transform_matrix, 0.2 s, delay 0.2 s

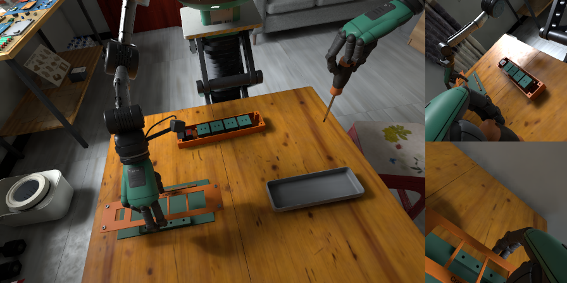R 620 -256 753, 0 1 -100, 100 1 0, 67, tips 15 6 124, 23 87 125, 6 88 125, -10 42 56, -22 42 51. L 440 224 928, 4 -4 -100, 12 99 -3, 24, tips 14 -27 124, 23 -65 125, 6 -67 126, -10 -43 56, -21 -38 54. Base. Camera 856 -111 1237, -64 1 -77, 13 99 -10
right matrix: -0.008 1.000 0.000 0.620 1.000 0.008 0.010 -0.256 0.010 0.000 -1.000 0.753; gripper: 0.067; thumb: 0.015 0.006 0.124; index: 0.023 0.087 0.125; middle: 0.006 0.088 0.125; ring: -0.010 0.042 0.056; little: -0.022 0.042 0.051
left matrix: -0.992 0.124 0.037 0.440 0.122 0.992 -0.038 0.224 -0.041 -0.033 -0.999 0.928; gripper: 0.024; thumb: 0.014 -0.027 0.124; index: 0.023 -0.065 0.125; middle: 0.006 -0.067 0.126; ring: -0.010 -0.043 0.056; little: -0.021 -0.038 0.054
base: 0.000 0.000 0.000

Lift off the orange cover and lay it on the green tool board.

right matrix: -0.005 1.000 0.007 0.639 1.000 0.005 0.007 -0.268 0.007 0.007 -1.000 0.728; gripper: 0.052; thumb: 0.016 0.024 0.123; index: 0.023 0.077 0.125; middle: 0.006 0.078 0.124; ring: -0.010 0.042 0.057; little: -0.021 0.041 0.051
left matrix: -0.992 0.124 0.036 0.440 0.123 0.992 -0.039 0.224 -0.041 -0.034 -0.999 0.929; gripper: 0.009; thumb: 0.017 -0.054 0.115; index: 0.022 -0.054 0.121; middle: 0.006 -0.052 0.120; ring: -0.011 -0.043 0.055; little: -0.020 -0.038 0.054
